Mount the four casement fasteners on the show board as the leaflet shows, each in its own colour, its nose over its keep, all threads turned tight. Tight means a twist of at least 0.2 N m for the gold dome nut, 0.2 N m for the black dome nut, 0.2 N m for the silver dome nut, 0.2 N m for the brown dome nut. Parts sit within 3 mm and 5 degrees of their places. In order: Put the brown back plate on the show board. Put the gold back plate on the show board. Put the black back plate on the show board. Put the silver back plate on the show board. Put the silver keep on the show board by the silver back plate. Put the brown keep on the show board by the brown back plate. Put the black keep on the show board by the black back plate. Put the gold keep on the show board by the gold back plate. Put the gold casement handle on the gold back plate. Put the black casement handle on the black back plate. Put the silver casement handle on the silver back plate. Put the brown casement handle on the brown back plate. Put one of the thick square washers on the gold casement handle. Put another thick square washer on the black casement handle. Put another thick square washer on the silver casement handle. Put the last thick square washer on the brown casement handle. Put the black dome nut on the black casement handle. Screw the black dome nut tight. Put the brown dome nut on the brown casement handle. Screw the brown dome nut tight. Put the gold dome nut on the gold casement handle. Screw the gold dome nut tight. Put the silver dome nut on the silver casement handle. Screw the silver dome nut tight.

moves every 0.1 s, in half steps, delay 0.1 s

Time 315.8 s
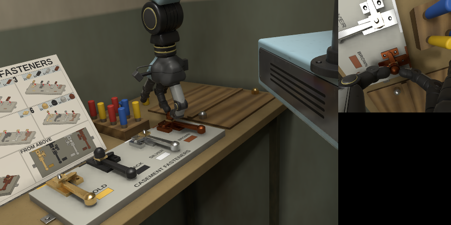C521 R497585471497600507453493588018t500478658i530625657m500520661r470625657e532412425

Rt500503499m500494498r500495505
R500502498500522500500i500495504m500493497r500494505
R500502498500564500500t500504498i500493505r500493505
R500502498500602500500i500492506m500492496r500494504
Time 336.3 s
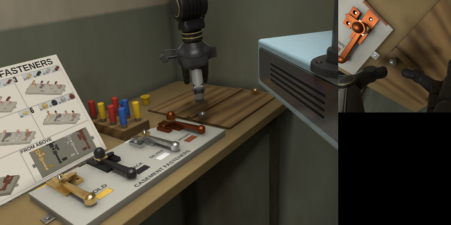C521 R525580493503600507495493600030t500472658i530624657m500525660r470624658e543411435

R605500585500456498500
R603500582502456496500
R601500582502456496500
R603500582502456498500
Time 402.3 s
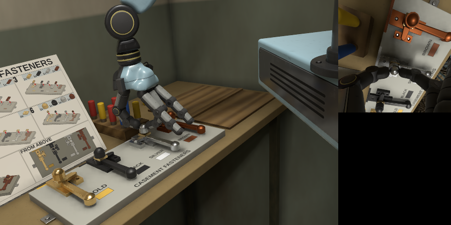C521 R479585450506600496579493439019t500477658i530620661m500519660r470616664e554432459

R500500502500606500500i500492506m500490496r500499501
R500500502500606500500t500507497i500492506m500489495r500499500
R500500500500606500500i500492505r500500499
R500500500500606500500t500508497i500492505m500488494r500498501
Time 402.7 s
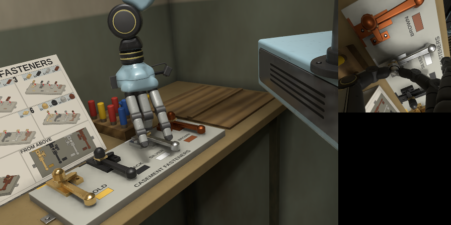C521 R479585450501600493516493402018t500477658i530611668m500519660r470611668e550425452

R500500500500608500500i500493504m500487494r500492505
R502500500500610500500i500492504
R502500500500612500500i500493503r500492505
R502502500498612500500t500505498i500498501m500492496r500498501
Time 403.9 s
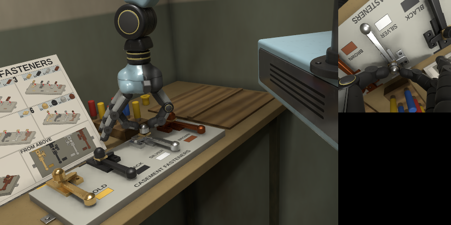C521 R479585450493600499402493480024t500475658i530605671m500522661r470609669e536414432

R500500498500462500500i500513490m500500499r500510492
R500500498500418500500r500509493e529516542
R502500502500392500500i500508493r500506495
R500500502500388500500i500510491
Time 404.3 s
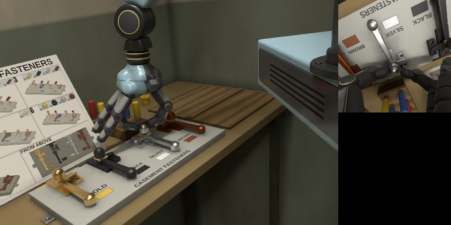C521 R479585450494600496416493446024t500475658i530616664m500522660r470622660e541417439

R500498500500388500500i500509492r500502498
R500500500500388500500t500501500i500505496
R500500502500390500500
R500500500500394500500i500501499
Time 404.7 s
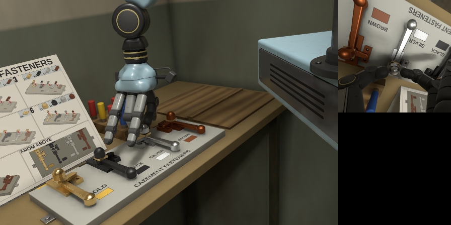C521 R479585450499600493480493402024t500475658i530624658m500522660r470624657e549423450

R500500498500396500500
R500500498500394500500
R500502498500394500500
R500500500500394500500
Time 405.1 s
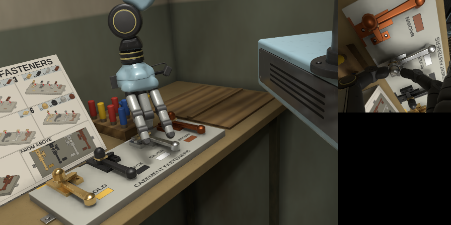C521 R479585450504600494553493416023t500475658i530625657m500522660r470625657e554430458

R502500500500396500500t500501500m500499500e528544540
R500500498502396500500t500505500m500495500e529546542
R502502500502402500500
R500500500500456500500t500499500m500495500
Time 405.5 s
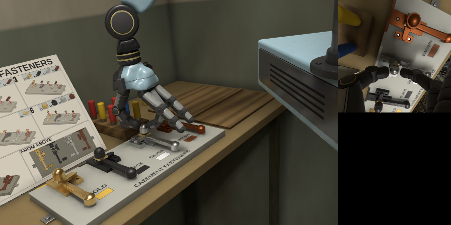C521 R479585450507600498596493474019t500477658i530624657m500520660r470625657e559438465

R500502498500534500500t500500499m500499499
R500500500500588500500t500503498i500497502m500495497r500496503
R500500498500602500500t500506497i500493506m500491495r500493506e478466471
R500500500500604500500i500493506m500492496r500492506e469456458
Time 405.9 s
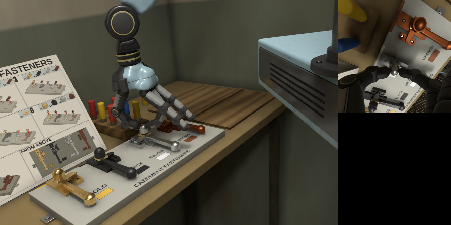C521 R479585450506600497587493451019t500477658i530622659m500520660r470622659e557435462

R500500500500604500500t500506497i500492506m500490495r500492506
R500500500500606500500t500507497i500492506r500492506
R502500500498606500500i500492506m500489495r500492505
R502500500498606500500i500492505m500488494r500492505
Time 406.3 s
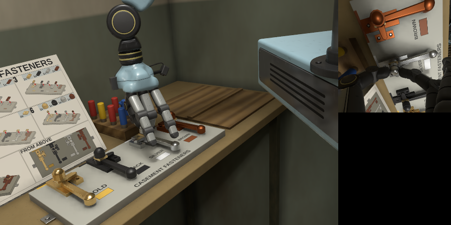C521 R479585450502600494531493405019t500477658i530613666m500520660r470612666e551427454

R502500500500606500500i500492505r500492505
R502500500500608500500i500493504r500492505
R502500500500610500500i500493504r500492504
R502500500500612500500r500491504
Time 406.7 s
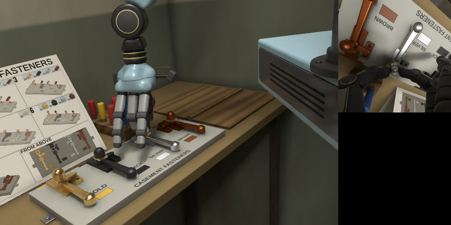C521 R478585450497600494456493410019t500477658i530604672m500520660r470603672e546420445

R502500498500612500500t500504498i500499500m500494497r500498501
R502500498500614500500t500499500i500504498m500499500r500505498e450472433
R502500498500566500500m500501500
R500500500500480500500
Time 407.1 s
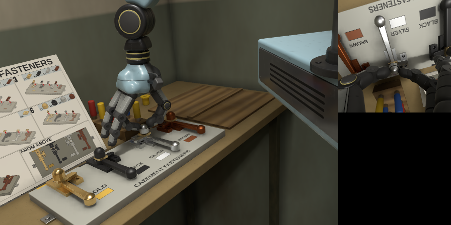C521 R479585450493600498406493468019t500477658i530603673m500519660r470601673e537415434

R500500500500410500500t500498500m500502500
R502500504500386500500t500498500m500502500
R500500500500386500500t500499500i500503498m500502500r500504497
R500500498500388500500i500511492r500513492e535534552
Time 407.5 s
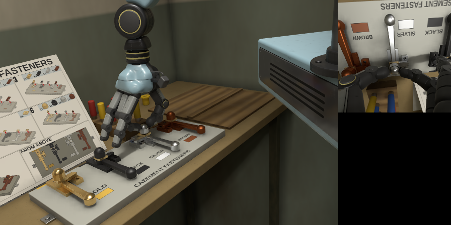C521 R479585450496600495439493421023t500475658i530605672m500521660r470603672e546420445

R500500500500390500500i500513491r500515490
R498500500500392500500i500514490r500514490
R500500500500394500500i500510492r500509493
R500500500500394500500r500506495
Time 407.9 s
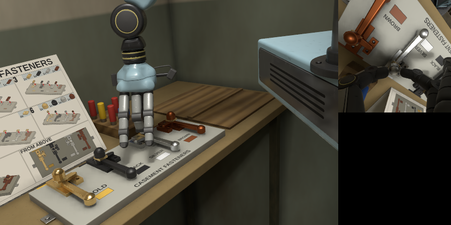C521 R479585450501600493512493401024t500475658i530620661m500522660r470620661e552427454

R500500498500394500500i500503497r500503497
R500502498500394500500e520538535
R502502500500394500500t500501500i500501499m500499500e528544540
R502500500500396500500t500504500i500501499m500495500r500501499e530546540
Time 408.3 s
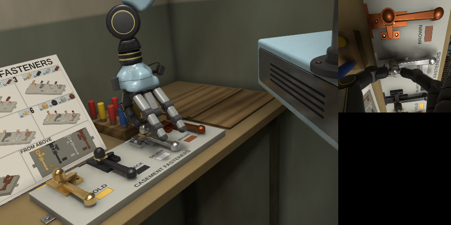C521 R479585450506600495577493437024t500475658i530624658m500522660r470624658e556435462

R500498500502398500500t500505500
R500500498502436500500m500494500
R500502496500512500500t500499500m500499500e498500500
R500502500500574500500t500502498i500498502m500494497r500498502
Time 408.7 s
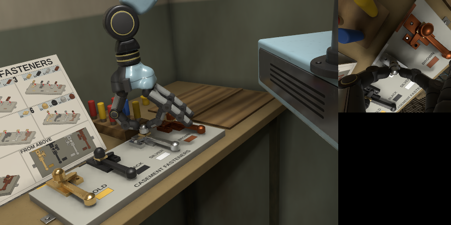C521 R479585450507600499599493487018t500477659i530625657m500519661r470624657e559439465

R500502502500602500500t500503498i500494505m500493496r500494505
R500500500500604500500t500503498i500493506m500494497r500493506e482466471
R500500500500606500500i500492506m500493497r500492506e471452456
R500500500500606500500t500504498i500492506m500493496r500492506
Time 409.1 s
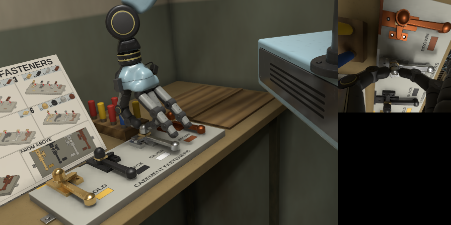C521 R479585450505600495568493427019t500477658i530619662m500519660r470619662e555432460

R500500500500606500500i500492506m500492496r500492506
R500500502500606502500t500506498i500492505m500491496r500492505
R500500502500606500500t500506497i500492505m500490495r500492505
R500500500500606500500i500493504m500489495r500493504
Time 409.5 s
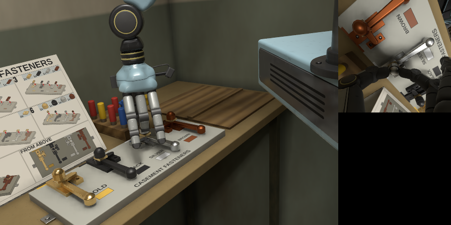C521 R479585450500600493499493400019t500477658i530609669m500519660r470609669e550424452

R500500500498606500500t500507497i500493504m500488494r500493504
R500500500500608500500i500493504m500487494r500493504
R500500500500610500500t500505498i500496502m500491496r500497502
R500500500500614500500t500501500i500502499m500497499r500502499
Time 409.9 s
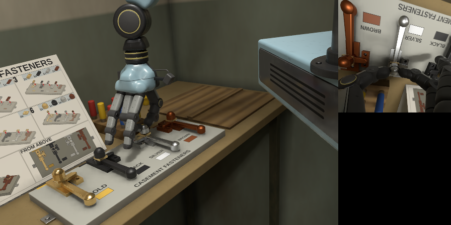C521 R479585450495600495430493429019t500477658i530601674m500519661r470600674e543418441

R502500500500594500500t500499500i500505497m500501500r500504497
R502500500500514500500
R500500500500434500500t500498500i500502499m500501500e522514533
R502502502500392500500m500502500
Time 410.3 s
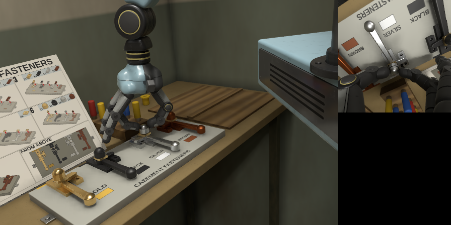C521 R479585450494600497409493459020t500476658i530604671m500520661r470603671e541417438

R500500500500386500500i500508495m500503500r500508496
R500500498500388500500i500510494r500509495
R500500502500392500500i500512492r500512492
R500500502500394500500i500510492r500511492
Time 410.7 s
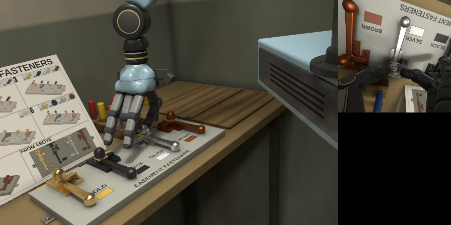C521 R479585450498600493466493406024t500475658i530613666m500522661r470611667e549423450

R498500500500396500500i500508493m500500499r500510493
R500500498500394500500i500506495r500507495
R500500498500394500500i500504497r500503497
R500500498500394500500i500503498
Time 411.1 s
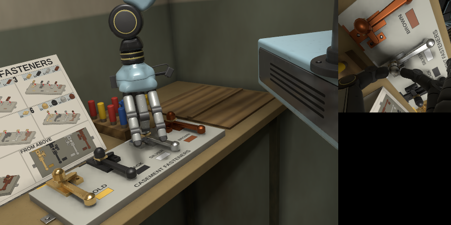C521 R479585450503600493540493409024t500475658i530623658m500522660r470623659e554430458

R500500500500396500500
R500502498500396500500t500503500m500498500r500501499
R502500500502396500500t500505500m500495500r500501499
R502500498502402500500t500505500
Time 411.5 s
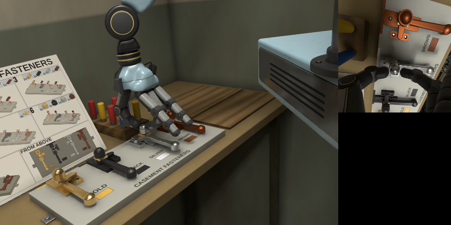C521 R479585450507600497591493460022t500476658i530625657m500521660r470624657e557436463

R500500498500436500500t500499500m500495500
R502500500500474500500t500500499m500497499r500500501
R500500500t500503497i500497503m500494496r500495504
Rt500507496i500493506m500490494r500493506
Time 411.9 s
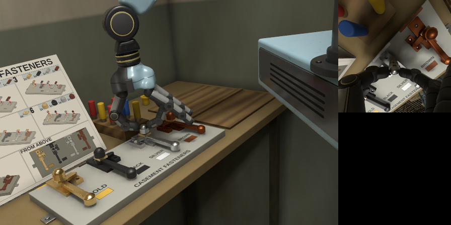C521 R479585450507600500600493498018t500477658i530625657m500519660r470624657e558437464

Ri500491508r500492506
Rt500508497i500492506m500488494r500492506
R500500500500518500500i500492506r500492506
R500500500500556500500i500494505r500492505
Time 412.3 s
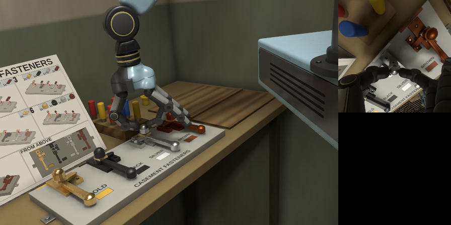C521 R479585450507600500600493496018t500478658i530613667m500519660r470615665e557437464

R500500500500588500500r500492505
R500500500500604500500i500499500r500492505e470460460
R500500500500606500500i500498501r500492505
R500500500500606500500i500495503r500492504
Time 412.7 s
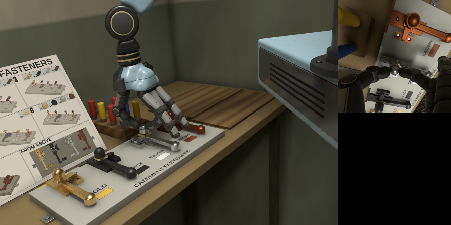C521 R479585450506600496579493439018t500478658i530608670m500519660r470605671e553430458

R500500500498606500500i500494503r500492504
R500500500498608500500
R500500500500610500500i500496502r500496502
R500500500500610500500i500495502e465464452
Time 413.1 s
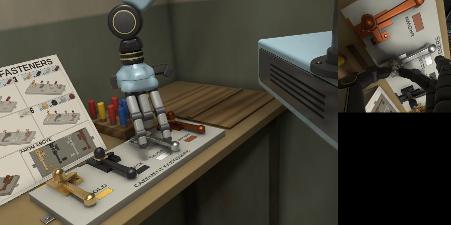C521 R479585450501600493515493401018t500478658i530601673m500519660r470596675e549424451

R500500500500610500500
R500500500500612500500i500496502
R500500500500614500500i500497501
R500500500500616500500t500503499i500499500m500493497
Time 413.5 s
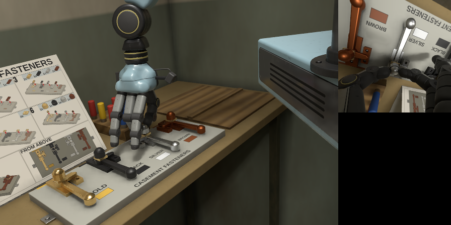C521 R479585450495600494440493420018t500478658i530597676m500519661r470595676e541418440

R500500500498616500500t500500501i500501499m500499500
R500500500500566500500t500499500m500501500
R500502500500478498500
R502502498500410498500t500499499i500501500m500502500
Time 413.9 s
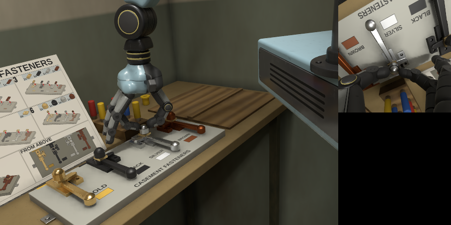C521 R478585450493600498406493468019t500477658i530597675m500519661r470595676e537415434

R502500502500384500500t500498500m500502500
R500500500500382500500t500497500m500503500
R500500498500384500500t500499500i500507496r500509496
R500500500500388500500i500516491r500517491
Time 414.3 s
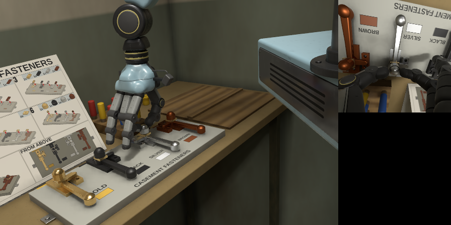C521 R479585450497600494457493410024t500475658i530598675m500522661r470595676e545421446

R500500502500390500500i500516490r500517490
R500500500500390500500i500515489r500516489e524532540
R500500498500392500500i500512491r500514490
R500500498500394500500r500510492
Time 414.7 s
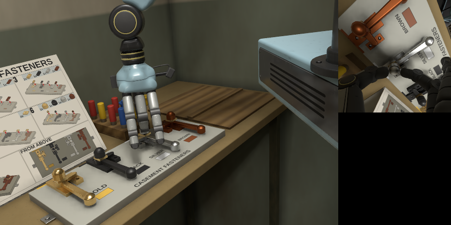C521 R479585450503600494534493406025t500475658i530617663m500523661r470616664e551427455

R500500500500394500500i500505496r500506495
R500502500500394500500t500501500i500502498m500498499e524540538
R502502500500396500500t500505500m500494499e539556550
R502500498500400500500e537554546
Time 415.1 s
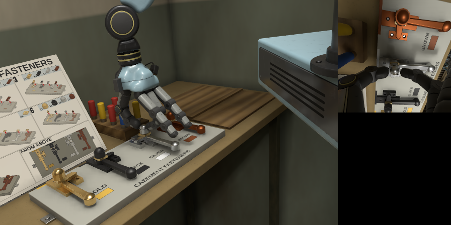C521 R479585450506600497589493455023t500475658i530624658m500522660r470624657e557436463

R502500500500450500500t500504500m500495500
R500500498500526500500t500500499m500498499
R500502498500584500500t500503498i500496504m500494497r500496503e476466470
R500502500500604500500t500505496i500493506m500489494r500493506e467452458
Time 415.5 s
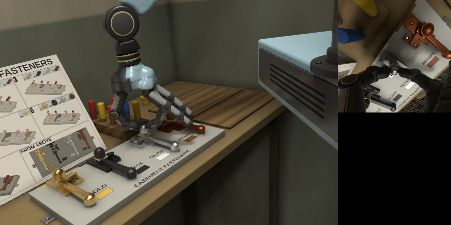C521 R479585450507600498595493470019t500477658i530624657m500519661r470624657e557437464

R500500500500608500500t500507496i500493506m500489494r500493506
R500500500500608500500t500508496i500492506m500488494r500492506
R500500502500606500500i500492506r500492506
R500498500500606500500i500492506r500492506
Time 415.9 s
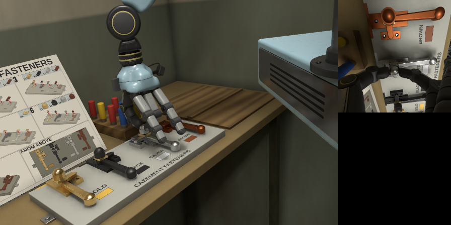C521 R479585450503600494548493413018t500477658i530615665m500519660r470615665e552429456

R500500500500606500500i500492505r500492505
R502500500500608500500i500492505r500492505
R502500500498608500500i500493504r500493504
R502500500498610500500i500493504r500493504
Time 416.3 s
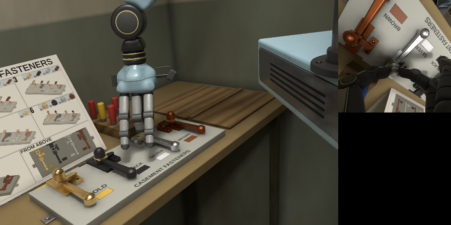C521 R479585450498600493474493404018t500477658i530606671m500519660r470605671e547422448

R502500500500610500500
R502500500500612498500t500504498i500499500m500493497r500499500
R502500498500614498500t500499500i500504498m500499500r500504498
R502500500500566500500i500504498m500501500
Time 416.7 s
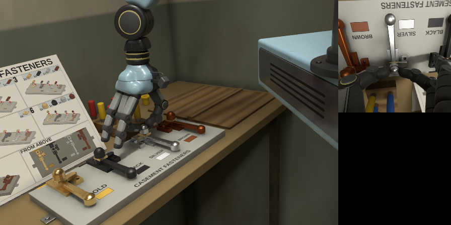C521 R479585450494600496413493451018t500477658i530601674m500519660r470601674e539416436

R500500500500478500500t500499500
R500500502500412500500t500499500m500502500
R500500502500388500500t500498500i500503498m500503500r500502498
R500500498500386500500i500508495r500507495
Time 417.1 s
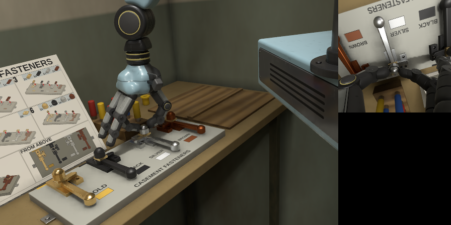C521 R479585451495600495424493436021t500476658i530604672m500521661r470605672e543419443

R500500498500388500500t500499500i500512492r500512492
R500500502500390500500i500513490r500514490
R500500500500392500500i500511491r500511492
R500500498500392500500i500508493r500508494e522532535
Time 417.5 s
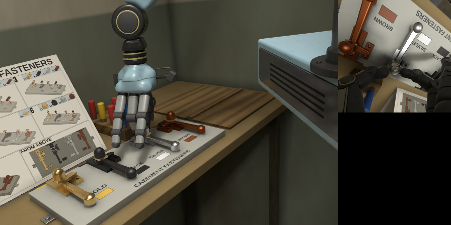C521 R479585450500600493493493400024t500475658i530617663m500523661r470618663e551426453

R500500500500394500500i500505496
R500500500500394500500r500502498
R500500498500394500500i500502499r500503497
R500500500500396500500t500501500m500499499r500503497
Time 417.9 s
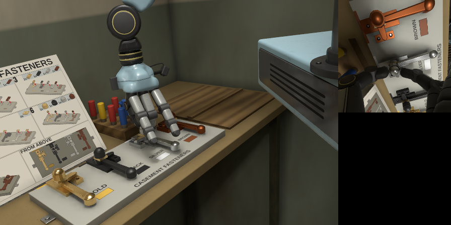C521 R479585450505600494564493423024t500475658i530624657m500523661r470622659e555432460

R500500498500396500500t500504500m500495499
R502500500500398500500t500505500m500495500
R502500498500434500500m500495500
R500500500500512500500t500500499m500499499r500503497
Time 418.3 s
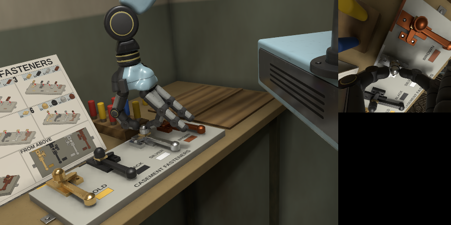C521 R479585450507600498599493485019t500477658i530623658m500520661r470622660e557437464

R500502500500576500500t500502498i500499500m500495497r500501499e476468470
R500500500500602500500t500505497i500496504m500490495r500497502
R500498500500606500500t500507497i500492506m500488494r500494505e470460460
R500500500500606500500i500492506r500493505
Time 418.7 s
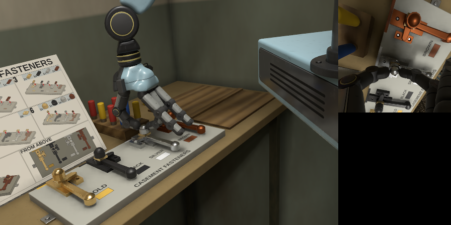C521 R479585450506600495580493440019t500477658i530619662m500519660r470617664e552430457

R500500500500606500500t500508496i500492506m500488494r500495504
R500500500500608500500i500492505r500496503
R500500500500610500500i500493505r500499501
R500500500500612500500i500494504
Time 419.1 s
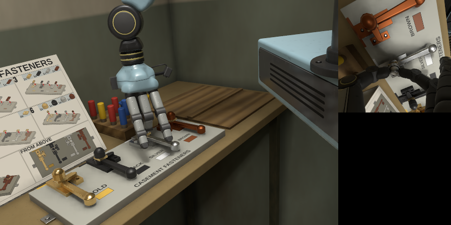C521 R479585450501600493516493401019t500477658i530608670m500519660r470609670e548424450

R502500500500610500500
R502500500500612500500i500499500r500499500
R502500500498614500500
R502500500498616500500t500504498i500501500m500493497
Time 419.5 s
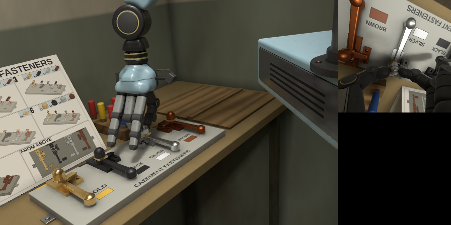C521 R479585450495600495440493420019t500477658i530604672m500519660r470607671e541418440

R502500500500616500500t500500501m500499500r500501500
R500500500500592498500t500499500m500501500r500499501
R500500500500548498500r500501500
Rt500498500m500502500
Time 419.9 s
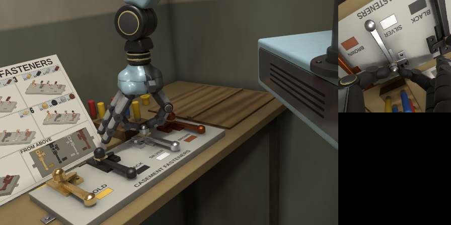C521 R478585450493600498402493479020t500477658i530605672m500520660r470608671e534414431

Rt500498500m500502500
Rt500499500i500508495m500502500r500506495
R500500498500474500500i500513491r500509493
R500500500500430500500i500512491r500510492
